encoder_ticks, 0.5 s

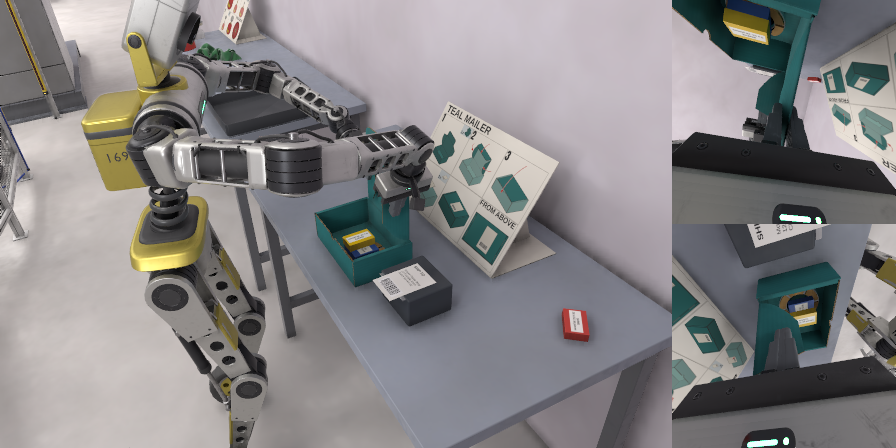R joints 99 39 -112 80 -57 67 -75, 498 -156 184, -11 37 -92, -96 -29 0, 0. L joints 63 49 -87 98 -42 24 -76, 482 46 170, 25 -89 -37, 96 27 0, 8. Torso joints 466. Base. Camera 295 -1122 830, 6 82 -56, 99 -13 -8
3171,2487,769,2962,1399,2813,1191,0,2768,2606,1061,3158,1575,2317,1188,8,466,0,0,2048

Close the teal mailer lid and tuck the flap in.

3177,2557,744,3103,1331,2717,1260,0,2796,2635,967,3274,1433,2127,1163,0,465,0,0,2048
